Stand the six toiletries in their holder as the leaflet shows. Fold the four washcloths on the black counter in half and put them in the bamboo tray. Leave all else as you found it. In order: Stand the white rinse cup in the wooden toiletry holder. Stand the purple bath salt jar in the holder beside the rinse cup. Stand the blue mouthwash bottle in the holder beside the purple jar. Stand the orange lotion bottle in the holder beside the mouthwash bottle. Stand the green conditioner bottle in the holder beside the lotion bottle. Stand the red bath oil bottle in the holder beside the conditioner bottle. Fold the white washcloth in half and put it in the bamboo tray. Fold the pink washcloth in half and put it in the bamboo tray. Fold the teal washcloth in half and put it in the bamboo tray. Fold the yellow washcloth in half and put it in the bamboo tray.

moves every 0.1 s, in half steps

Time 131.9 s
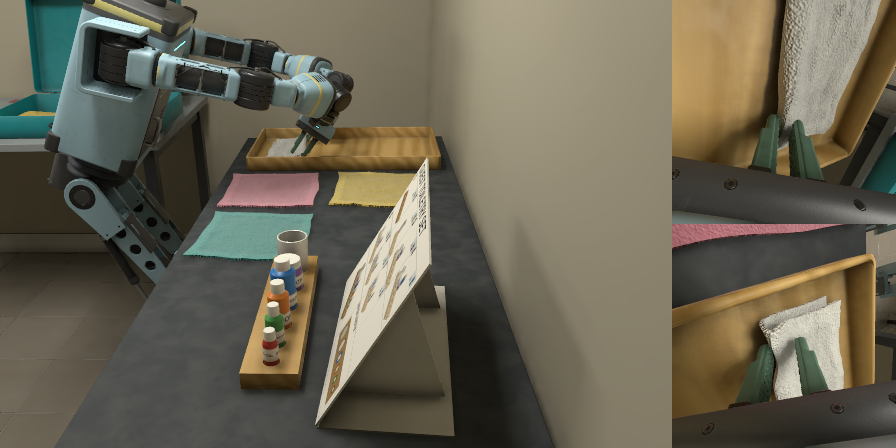C524 R464649724443582503418443504024e443586669 L466649773442582503418442504012e432587808

R502496501500500500504 L504498499500500500516
R502496501 L502498501
R502496499 L502496501
R502498501
hold
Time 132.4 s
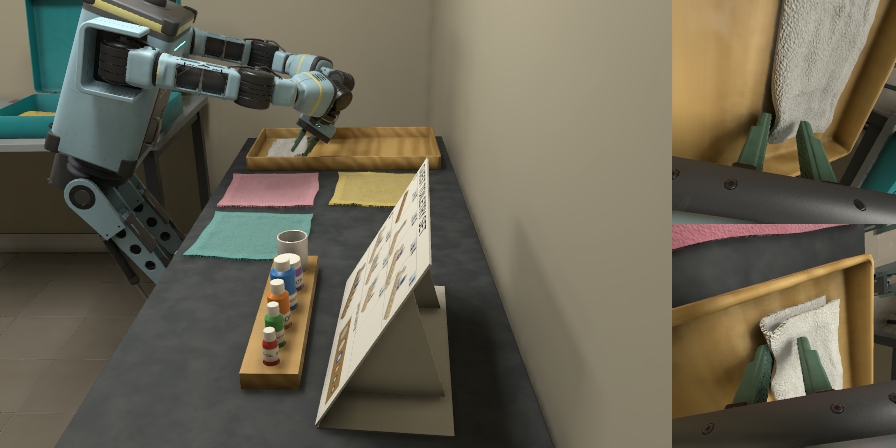C524 R464648724443582503418443504028e443585669 L467648773443582503418443504028e432587808

hold
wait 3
R504494499 L504494499
R511486499 L511486499
R516474500 L517474498
R523466500 L523466500500500500503e512472485
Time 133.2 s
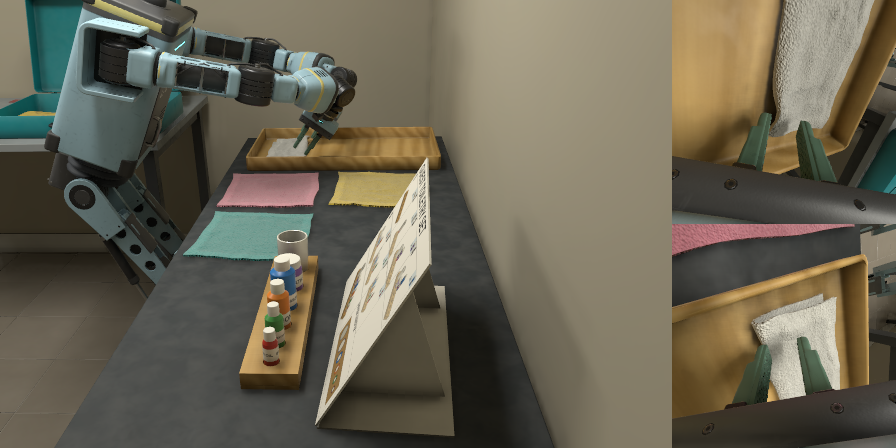C524 R467644723443582503418443504028e443584671 L469645773443582502418442504028e433585806

R527460499 L527460499501500498500e514466481
R527460499501500496506 L527460499499500496506
R521460500501500488500 L521460500499500487500
R513464497499500481506 L515462500500500479505
R509462498499500475500 L508462500499500473500
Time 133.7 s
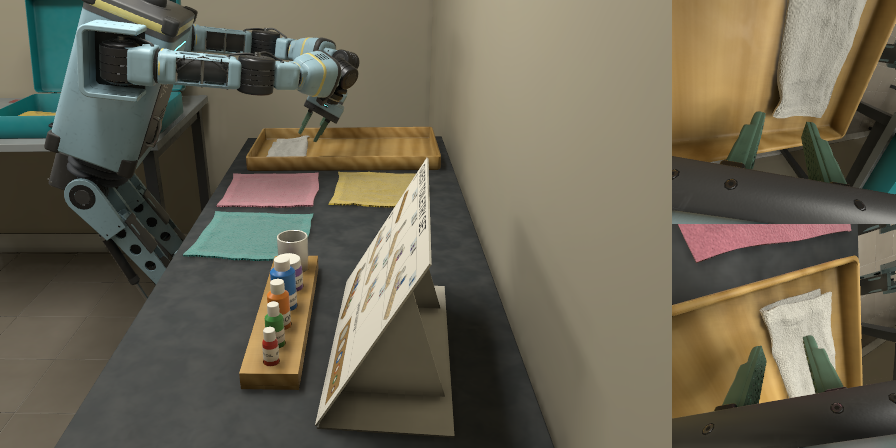C524 R473633723452588503412452504040e444577669 L475634772453588502412453504040e434577807

R506464500498500470505 L504462501500500471506
R506464500498500468500 L504464501498500470500
R506464500500500469506 L506462500498500470505
R506462500500500469500 L504464499498500468500
R506462500498500468505e502456469 L504462499498500468505e480472544
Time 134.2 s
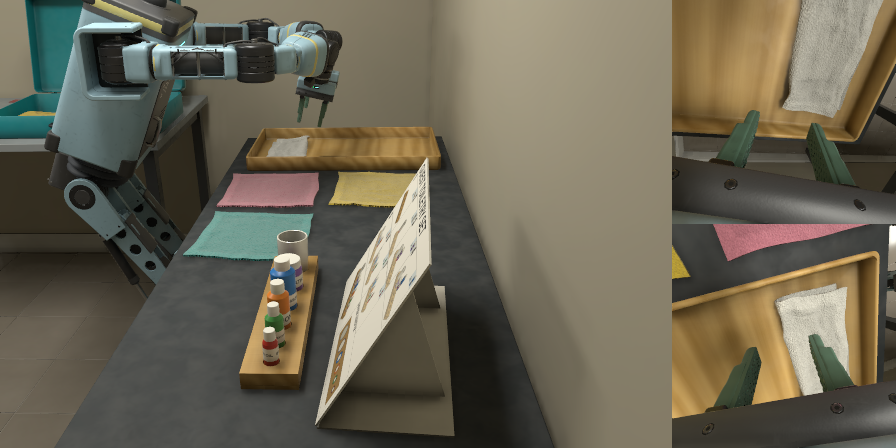C524 R474623723480598501402480505056e446567657 L477624772480598501402480505056e429571821

R506464502498500470500e499456475 L504462499498500470500
R504466501499498473500 L504466499499500473500
R504474499500500479500 L504474499500500479500
R502486499499500487500 L504484501499500487500
R502494501 L502492501
